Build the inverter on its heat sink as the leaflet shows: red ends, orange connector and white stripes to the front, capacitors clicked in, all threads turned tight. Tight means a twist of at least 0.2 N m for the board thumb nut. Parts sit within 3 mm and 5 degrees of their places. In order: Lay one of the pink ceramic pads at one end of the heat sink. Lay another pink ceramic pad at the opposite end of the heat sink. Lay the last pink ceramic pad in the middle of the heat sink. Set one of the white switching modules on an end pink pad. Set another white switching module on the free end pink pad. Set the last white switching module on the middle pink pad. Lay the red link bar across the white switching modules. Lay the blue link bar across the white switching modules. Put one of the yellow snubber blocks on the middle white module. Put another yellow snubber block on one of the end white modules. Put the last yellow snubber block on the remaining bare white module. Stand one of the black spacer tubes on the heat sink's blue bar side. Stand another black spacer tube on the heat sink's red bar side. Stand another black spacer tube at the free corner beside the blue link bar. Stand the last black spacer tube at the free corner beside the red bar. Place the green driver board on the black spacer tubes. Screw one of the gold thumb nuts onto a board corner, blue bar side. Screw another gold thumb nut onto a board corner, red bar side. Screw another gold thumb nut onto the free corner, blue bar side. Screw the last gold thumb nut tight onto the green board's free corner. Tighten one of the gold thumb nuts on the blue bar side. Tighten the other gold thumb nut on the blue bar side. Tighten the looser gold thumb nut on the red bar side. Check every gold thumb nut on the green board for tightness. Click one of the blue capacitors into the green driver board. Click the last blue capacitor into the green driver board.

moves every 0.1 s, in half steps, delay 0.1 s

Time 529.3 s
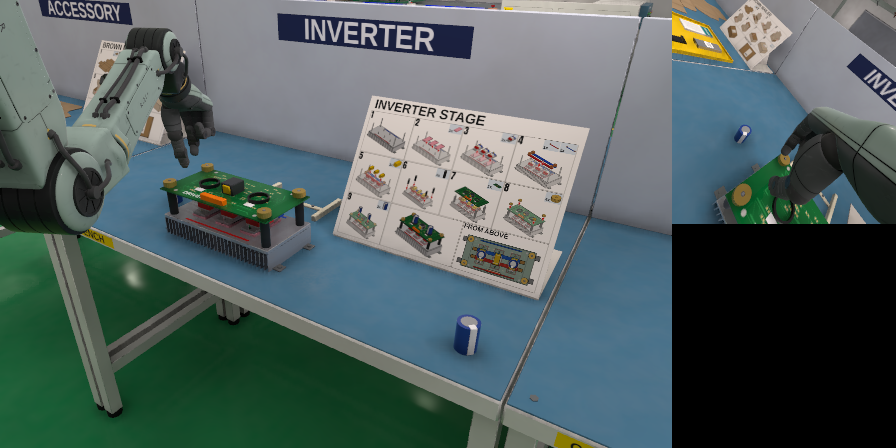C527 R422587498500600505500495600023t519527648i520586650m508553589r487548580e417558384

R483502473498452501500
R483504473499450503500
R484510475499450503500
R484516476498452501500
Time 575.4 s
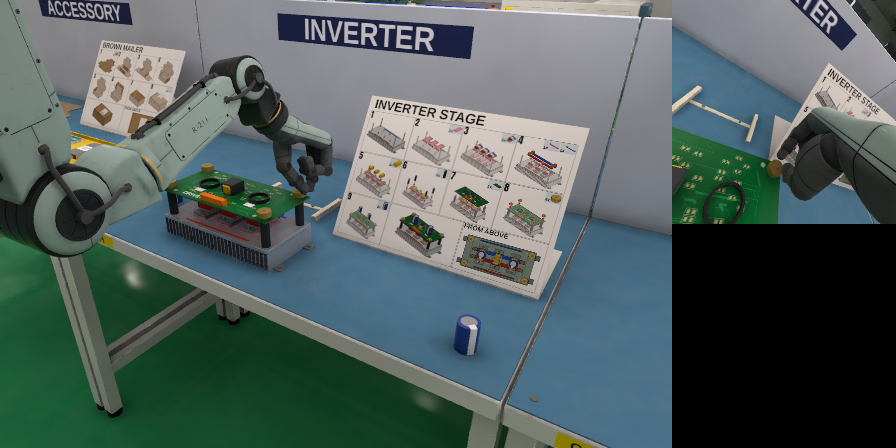C527 R483595476504600503575495566011t512538644i523584652m508551587r486550577e420559377

Rt512476505i497502499
R503502501t503499501
Rt499509500i500498500
Rt497512500
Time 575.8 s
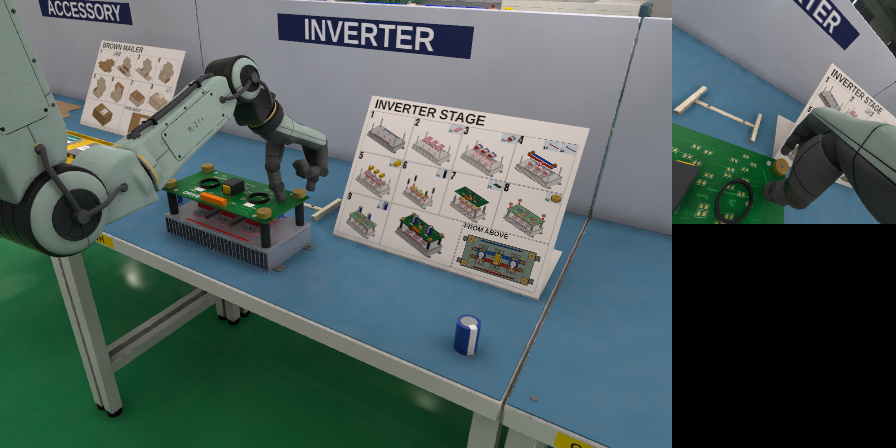C527 R482596476503600503575496566029t521521648i520586651m507552589r486549579e420559377

Rt498510500i500499500
hold
Rt499502500
hold
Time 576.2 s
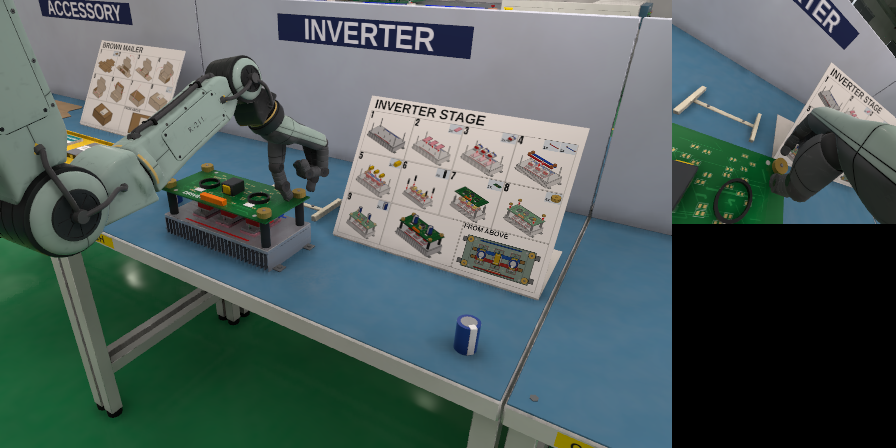C527 R482596476503600503575496566019t519530649i520586651m507552589r486549579e420559377

R503500496t500499500
R503500496
hold
Rt500499500
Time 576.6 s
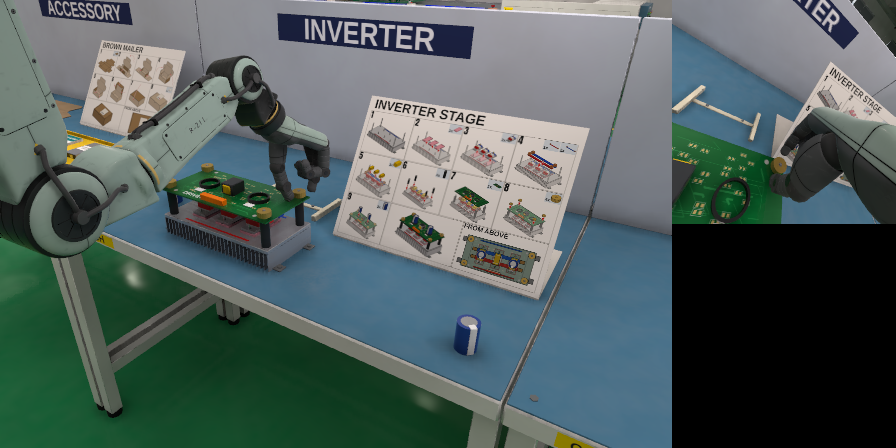C527 R482596475503600503575496566020t519529648i520586651m507552589r486549579e420559377

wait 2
Rt500502500i500494500
Rt500504500i500492500
Ri500492500
Rt501504500i501492500
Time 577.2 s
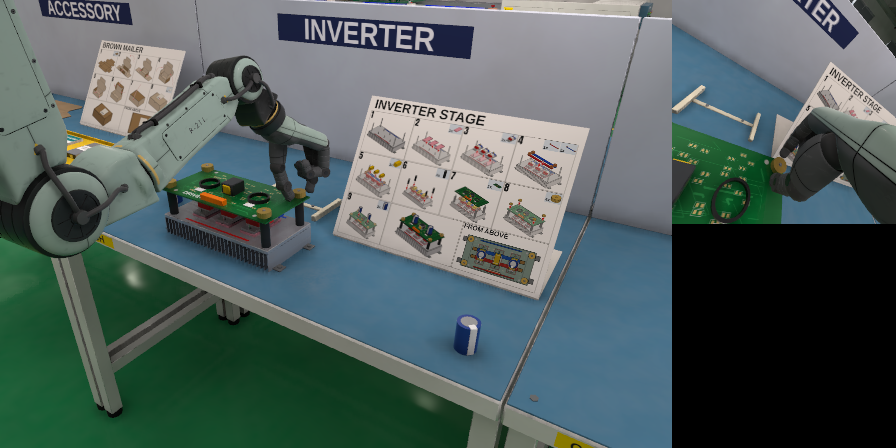C527 R482596475503600503575496566014t519533648i521578651m507552589r486549579e420559377

Rt500503500i501492500
Rt500504500i501492500
Rt500502500i500494499
Rt501509498i502487496m501500498r500500498
